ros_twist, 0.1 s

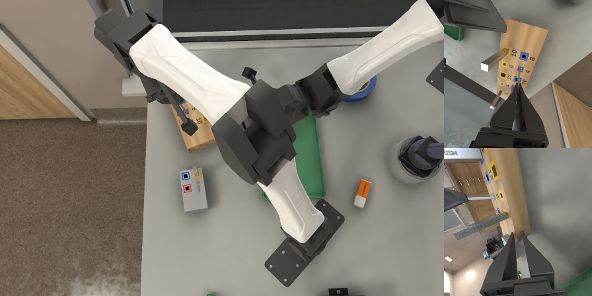R 363 250 35, 35 74 -58, -25 -52 -82, 17. L 463 277 90, 8 -25 -97, 40 89 -20, 3. Camera 161 441 812, 21 -20 -96, -72 -69 -1

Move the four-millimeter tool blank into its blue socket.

right_twist: {linear: {x: 0.000, y: 0.000, z: 0.000}, angular: {x: 0.00, y: 0.00, z: 0.00}}
right_gripper: {position: 0.016}
left_twist: {linear: {x: 0.000, y: 0.000, z: 0.000}, angular: {x: 0.00, y: 0.00, z: 0.00}}
left_gripper: {position: 0.000}
